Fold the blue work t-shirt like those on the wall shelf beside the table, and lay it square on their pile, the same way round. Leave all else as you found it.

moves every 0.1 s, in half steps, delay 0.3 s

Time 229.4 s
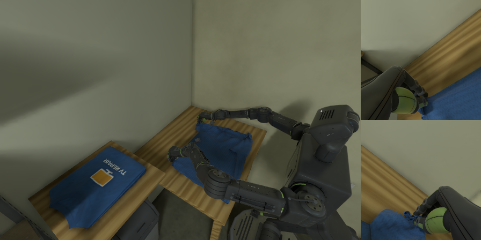C537 R533726543465591524425458550000t514540625i522553626m503551626r487547622l472549609e636671491 L483718440483598512581521445000t515461625i521448626m502451626r487453621l472451609e530651350

R501498498
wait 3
R501496496t504529486i498485493m502493496r500502500l500501500
Rt503512494i499497497m501503498r500507500l499508501
R501494496t501491499i499511500m501513500r499517500l499518501
Rt500483500i499515500m501517501r500519501l500520500
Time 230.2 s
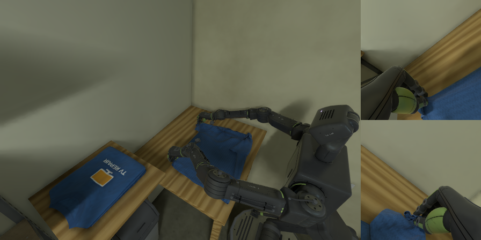C537 R533726543465591524425458550000t514540625i522553626m503551626r487547622l472549609e635671491 L482718440483598512581521445000t515461625i521448626m502451626r487453621l472451609e530651350

Rt501481500i498516499m501514499r501513500l501513499
R503496497t500488500i499509499m500508499r501509500l501507499
R503494497t500497500i499503500m500502500
R504490495498502499500
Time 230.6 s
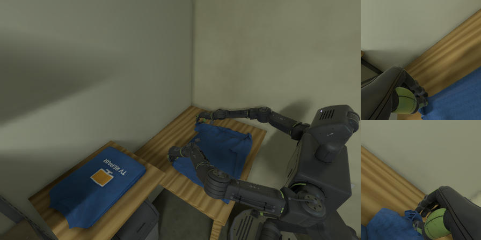C537 R533726543465591524425457550020t515530624i522564626m504566626r487564622l471567610e635671491 L482718440483598512581521445000t515461625i521448626m502451626r487453621l472451609e530651350

R514470488496504499500m500499500
R527448481493508496500
R534442479492510493500
R535452478490510493500e529464514
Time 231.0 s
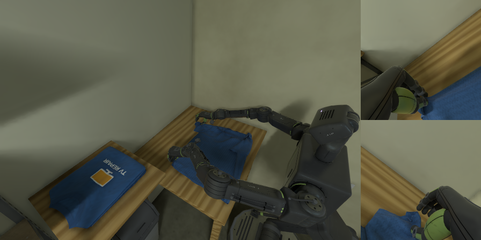C537 R533724543466591524425458552031t515524624i521570626m504570626r488570622l472571609e636671491 L482718440483598512581521445000t515461625i521448626m502451626r487453621l472451609e530651350

R537472476490516493500e524472510
R540490475491522495500
R540496473490526497500
R543502472491526495500
